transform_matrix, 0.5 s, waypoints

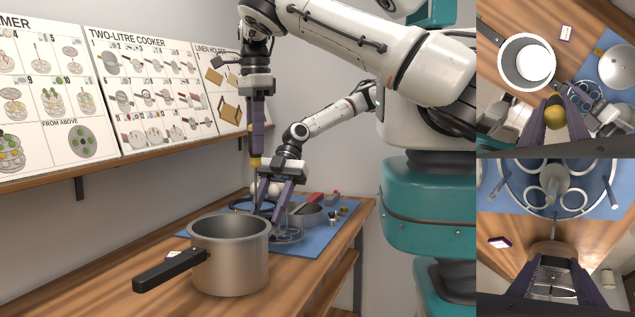R 395 -174 100, 22 67 -71, -95 31 0, 53. L 406 -141 279, 1 0 -100, 48 -88 0, 29. Base. Camera 194 789 412, 26 -95 -16, -97 -26 -3
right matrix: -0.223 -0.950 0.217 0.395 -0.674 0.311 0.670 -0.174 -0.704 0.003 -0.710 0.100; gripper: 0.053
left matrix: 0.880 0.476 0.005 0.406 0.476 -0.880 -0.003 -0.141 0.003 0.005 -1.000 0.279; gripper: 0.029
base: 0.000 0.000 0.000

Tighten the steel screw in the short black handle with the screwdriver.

right matrix: -0.222 -0.951 0.216 0.395 -0.675 0.310 0.669 -0.175 -0.703 0.003 -0.711 0.100; gripper: 0.043
left matrix: 0.880 0.475 -0.004 0.405 0.475 -0.880 -0.004 -0.141 -0.005 0.002 -1.000 0.270; gripper: 0.000
